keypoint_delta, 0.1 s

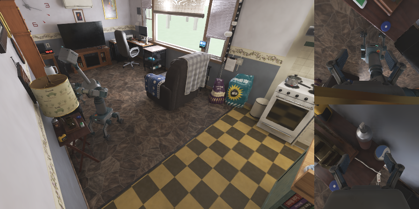R -1270 1185 1438, -11 73 -67, -99 -1 15, 91. L -974 1098 1526, 0 100 0, -95 0 32, 96. Base. Camera 1993, 0 59 81, 100 0 0

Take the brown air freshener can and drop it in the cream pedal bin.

R503525481497481484505482480 L500500500
